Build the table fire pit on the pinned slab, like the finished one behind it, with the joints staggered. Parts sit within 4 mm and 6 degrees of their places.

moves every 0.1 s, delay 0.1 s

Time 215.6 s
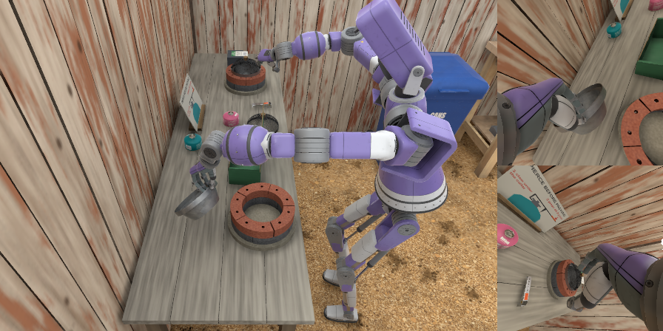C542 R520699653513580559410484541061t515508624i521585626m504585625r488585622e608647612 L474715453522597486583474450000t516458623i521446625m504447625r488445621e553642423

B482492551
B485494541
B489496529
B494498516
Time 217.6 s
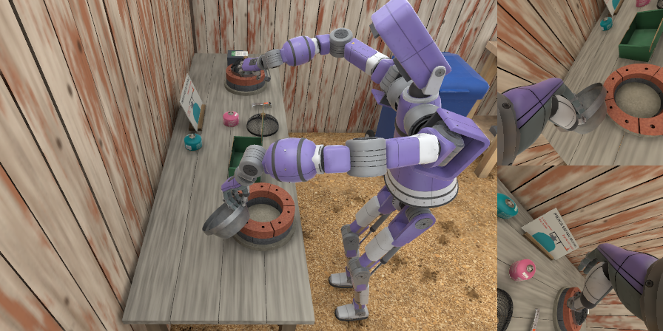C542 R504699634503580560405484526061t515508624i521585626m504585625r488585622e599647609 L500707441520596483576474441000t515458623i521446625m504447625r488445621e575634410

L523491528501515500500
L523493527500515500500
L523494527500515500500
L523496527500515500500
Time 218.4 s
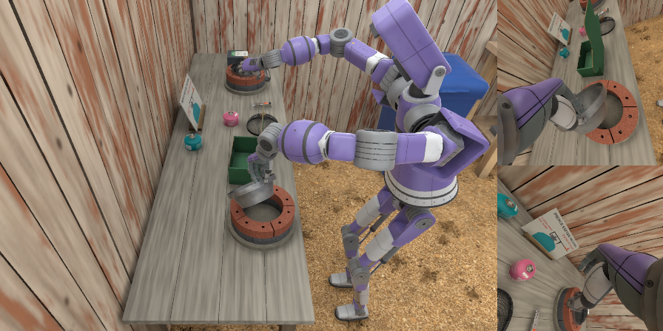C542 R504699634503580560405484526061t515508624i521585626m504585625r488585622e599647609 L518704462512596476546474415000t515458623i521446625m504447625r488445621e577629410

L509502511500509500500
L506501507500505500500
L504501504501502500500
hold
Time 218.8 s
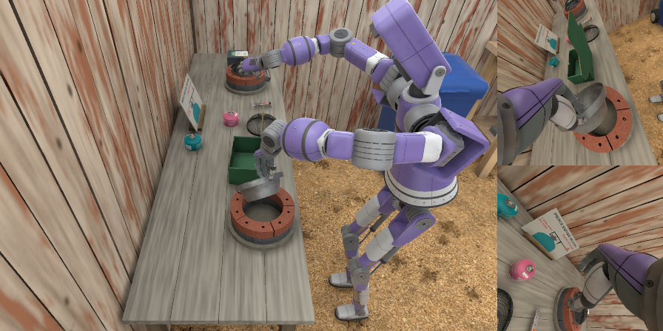C542 R504699634503580560405484526061t515508624i521585626m504585625r488585622e599647609 L521706466509596475536474410000t515458623i521446625m504447625r488445621e576630410

hold
Lt499470484i499525486r500506497
hold
hold
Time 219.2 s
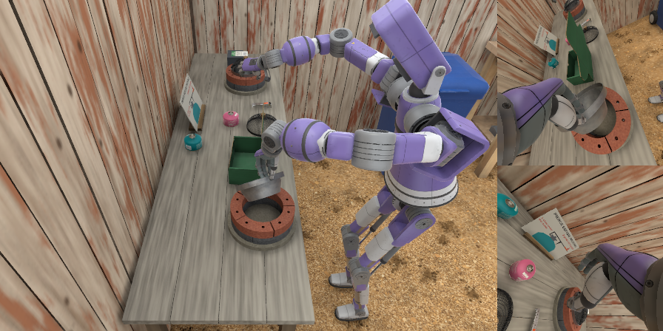C542 R504699634503580560405484526061t515508624i521585626m504585625r488585622e599647609 L521706466509597476536474410000t515458623i520446625m504447625r488445621e576630410

L499502503
L499505506
L499505506
L499504503
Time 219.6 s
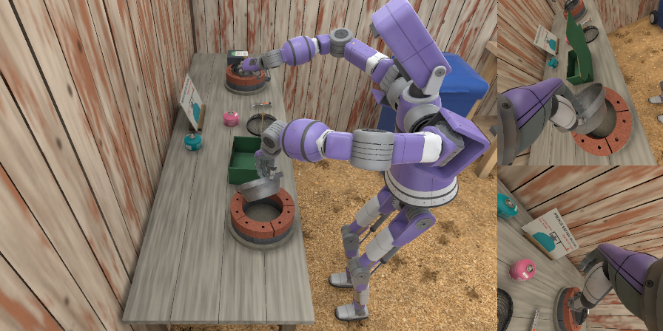C542 R504699634503580560405484526061t515508624i521585626m504585625r488585622e599647609 L521708468509597476536474410000t515458623i520446625m504447625r487445621e575631412

L501510499502500502500
L503517495504500503500
L505520491507500503500
L506521487510500504500
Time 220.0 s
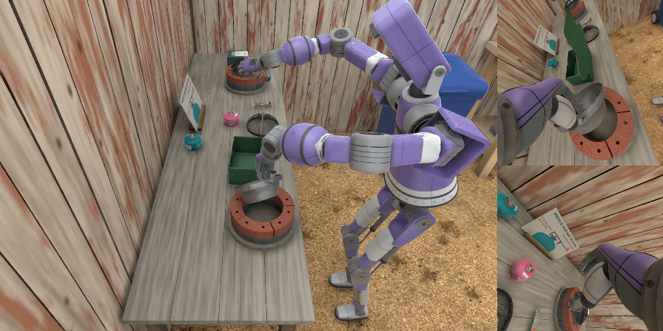C542 R504699634503580560405484526061t515508624i521585626m504585625r488585622e599647609 L521713467507598479537478410000t515458623i520446625m504447625r487445621e576635407

L507521483514500507500t498470484i499526485m501508496
L509524481517500508500
L509524481518500508500
L509525483517500508500
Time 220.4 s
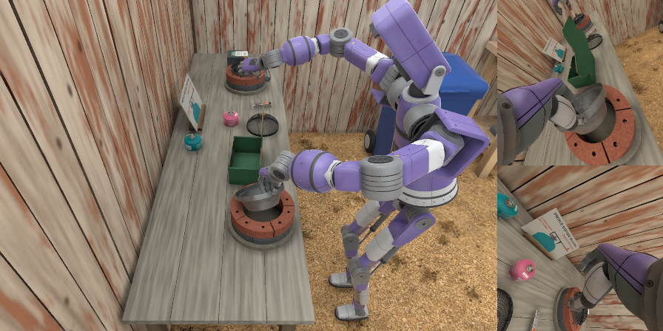C542 R504699634503580560405484526061t515508624i521585626m504585625r488585622e599647609 L525725460496600503538504407000t515459623i521446625m505447625r487445621e585648392

L508526484517500508500
L507527486517500508500
L506527487517500508500
L505528489516501508500
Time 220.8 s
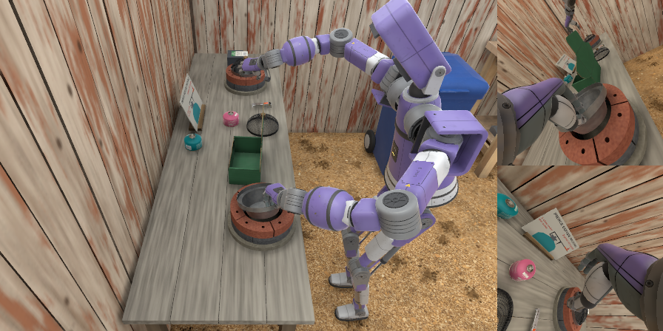C542 R504699634503580560405484526061t515508624i521585626m504585625r488585622e599647609 L527735455486596524536527411000t515459623i521446625m505447625r487445621e597668383

L503524491514501507500
L502518495511500505500
L502513498508500504500
L501510499506500504500
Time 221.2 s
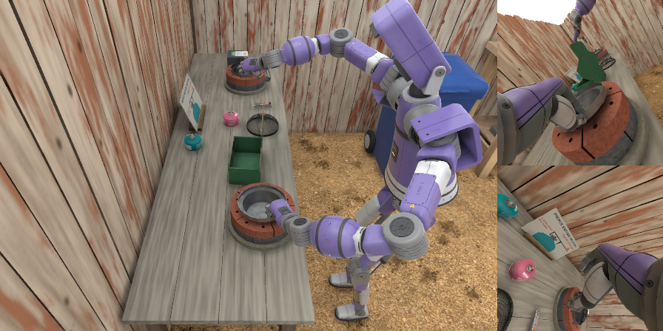C542 R504699634503580560405484526061t515508624i521585626m504585625r488585622e599647609 L528745452478588542532547418000t515459623i521446625m505447625r487445621e603681383

L501506499504500502500
L501502500503500501500
L500500500
hold
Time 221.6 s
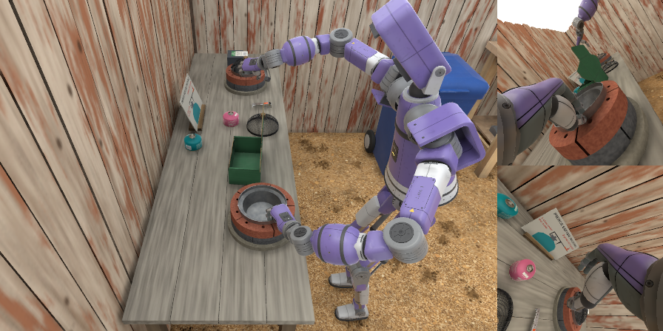C542 R504699634503580560405484526061t515508624i521585626m504585625r488585622e599647609 L528747452476586546531551420000t515459623i521446625m505447625r487445621e604684384

hold
L500499500500500500500
Re502508502
Re502514503
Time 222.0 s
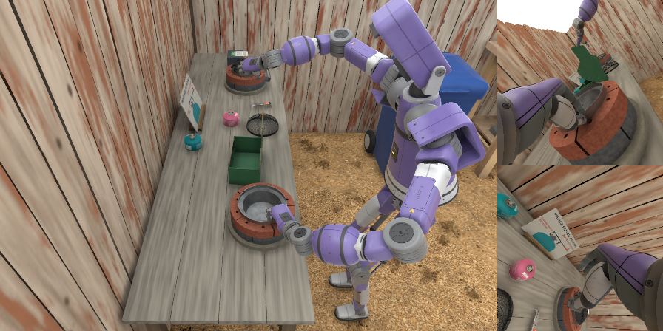C542 R504699634503580560405484526061t515508624i521585626m504585625r488585622e600648609 L528747452476586546532551420000t515459623i521446625m505447625r487445621e604684384

Re503517503
Re502516502 Lt499470484m499507496
Re502516501
Re502516501
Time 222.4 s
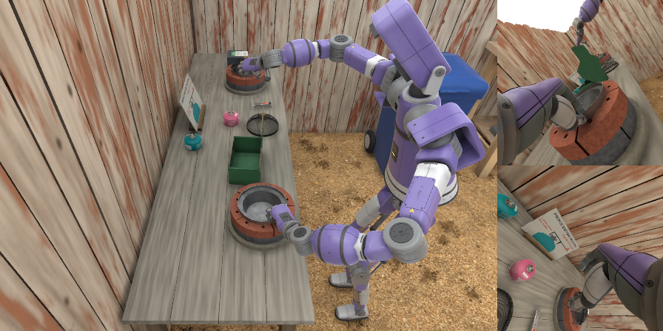C542 R504699634503580560405484526061t515508624i521585626m504585625r488585622e600655610 L528747452476586545532551420000t515459623i521446625m504447625r487445621e604684384

Re501516500
Re500516499
Re500515499
Re500517498
